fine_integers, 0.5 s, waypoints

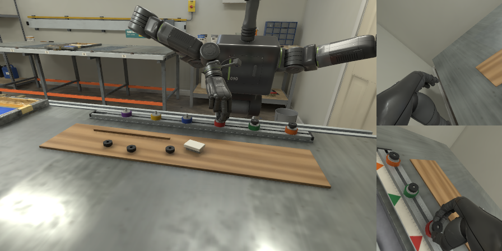R 472 -75 45, 0 0 -100, 89 45 0, 17, tips 14 29 124, 24 59 125, 7 63 125, -10 40 58, -21 40 53. L 504 383 333, 0 0 -100, -100 0 0, 96, tips 15 12 123, 21 -106 124, 4 -106 125, -13 -107 122, -28 -104 102. Base. Camera 1186 -51 337, -89 -17 -42, -20 98 2
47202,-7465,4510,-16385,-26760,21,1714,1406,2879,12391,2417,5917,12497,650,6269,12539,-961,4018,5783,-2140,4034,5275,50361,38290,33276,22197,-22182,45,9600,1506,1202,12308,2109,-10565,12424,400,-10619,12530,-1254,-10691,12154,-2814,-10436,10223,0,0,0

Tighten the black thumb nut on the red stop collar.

47338,-7373,4522,-27583,-15061,23,217,1809,5531,11441,2118,4671,12048,551,4821,11890,-1011,4207,5614,-2153,4181,5096,50359,38294,33277,22199,-22184,39,9600,1506,1202,12308,2109,-10565,12424,400,-10619,12530,-1254,-10691,12154,-2814,-10436,10223,3,-3,-3
